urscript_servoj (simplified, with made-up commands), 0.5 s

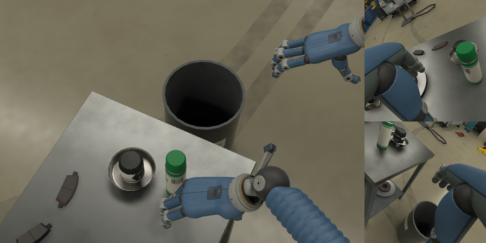R joints 156 -8 -55 133 -93 49 65, 453 -530 1114, 0 0 -100, 100 0 0, 154, tips 26 -52 172, 37 200 172, 7 201 173, -22 201 168. L joints 132 8 53 86 99 54 -107, 766 -18 1161, 0 0 -100, -100 0 0, 154, tips 26 17 196, 37 -167 199, 7 -168 200, -22 -169 194. Torso joints 276. Camera 781 519 2553, 5 -50 -86, -99 -12 2
right: servoj([2.7258, -0.1371, -0.9571, 2.3230, -1.6270, 0.8565, 1.1365])
right: rq_move(0)
right: set_thumb([0.026, -0.052, 0.172])
right: set_index([0.037, 0.200, 0.172])
right: set_middle([0.007, 0.201, 0.173])
right: set_ring([-0.022, 0.201, 0.168])
left: servoj([2.3061, 0.1367, 0.9164, 1.4930, 1.7318, 0.9407, -1.8651])
left: rq_move(0)
left: set_thumb([0.026, 0.017, 0.196])
left: set_index([0.037, -0.167, 0.199])
left: set_middle([0.007, -0.168, 0.200])
left: set_ring([-0.022, -0.169, 0.194])
set_torso([0.276])

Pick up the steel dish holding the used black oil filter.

right: servoj([2.7251, -0.1364, -0.9564, 2.3215, -1.6265, 0.8558, 1.1368])
left: servoj([2.3043, 0.1368, 0.9182, 1.4928, 1.7293, 0.9426, -1.8638])
set_torso([0.224])
